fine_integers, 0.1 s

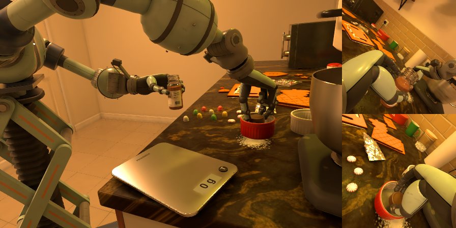R 673 -471 55, -1 0 -100, 100 -5 -1, 30, tips 16 23 124, 24 67 125, 5 70 125, -10 44 56. L 506 -307 123, 26 -94 -20, -97 -25 -7, 35, tips 15 -19 124, 21 -70 125, 3 -69 125, -12 -65 121. Camera 269 -941 281, 31 89 -33, 93 -36 -9
67317,-47118,5499,-22780,-21572,47,2998,1557,2315,12393,2405,6652,12507,548,6975,12503,-1001,4352,5571,50592,-30711,12319,15403,-12601,13280,3548,1482,-1910,12446,2075,-6996,12521,348,-6921,12528,-1249,-6530,12135

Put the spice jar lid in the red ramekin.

67396,-47116,5259,-22780,-21585,46,1454,1695,5039,11507,2194,5434,12123,551,5443,11894,-1000,4360,5573,50587,-30713,12342,15401,-12600,13280,2023,1603,-6222,10754,2030,-4579,11707,428,-5421,11950,-1251,-5976,11981
